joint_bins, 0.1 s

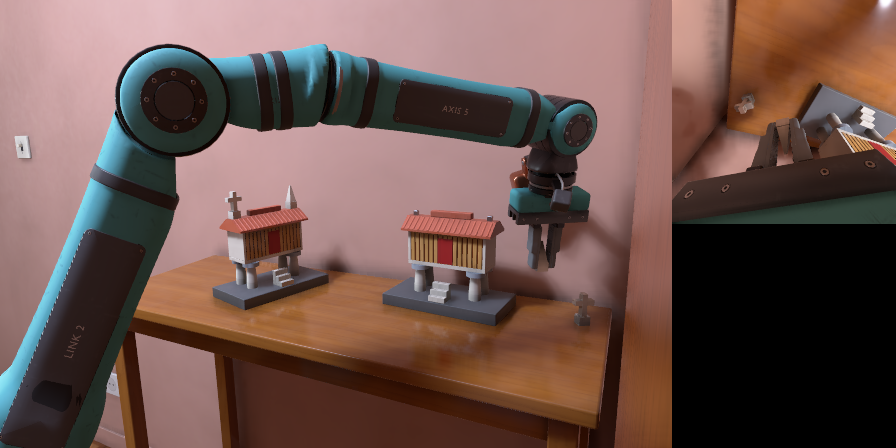R joints -13 21 79 10 77 -75, 848 215 111, 2 17 -99, -100 7 -1, 17. Camera 448 -567 349, 7 98 -20, 100 -8 -4

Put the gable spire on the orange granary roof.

127 126 125 129 136 110 1
